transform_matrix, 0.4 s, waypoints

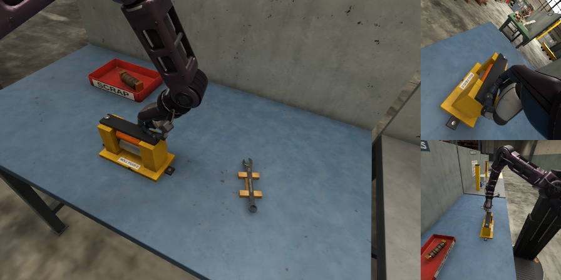R 9 -505 122, 1 -1 -100, 99 12 0, 4, tips 15 27 90, 15 48 92, 5 38 52, -9 35 48, -18 34 43. Base. Camera -327 -205 573, 34 -60 -72, -84 -54 5
matrix: -0.118 0.993 0.005 0.009 0.993 0.118 -0.005 -0.505 -0.006 0.004 -1.000 0.122; gripper: 0.004; thumb: 0.015 0.027 0.090; index: 0.015 0.048 0.092; middle: 0.005 0.038 0.052; ring: -0.009 0.035 0.048; little: -0.018 0.034 0.043
base: 0.000 0.000 0.000

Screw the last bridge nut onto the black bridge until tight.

matrix: -0.039 0.999 0.001 0.008 0.999 0.039 -0.006 -0.504 -0.006 0.001 -1.000 0.122; gripper: 0.007; thumb: 0.014 0.023 0.090; index: 0.015 0.052 0.091; ring: -0.009 0.034 0.049; little: -0.018 0.033 0.043
